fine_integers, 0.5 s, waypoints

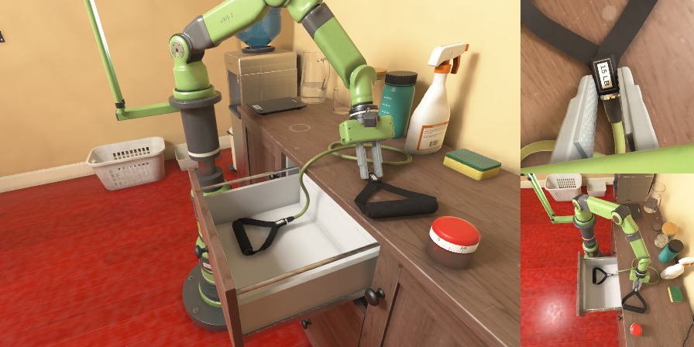R 489 314 233, 48 -9 -87, -27 -96 -4, 22. Camera 931 -105 578, -83 27 -49, 34 94 -6
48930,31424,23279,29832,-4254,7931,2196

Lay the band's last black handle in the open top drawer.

48931,30057,27447,29829,-4248,7946,706
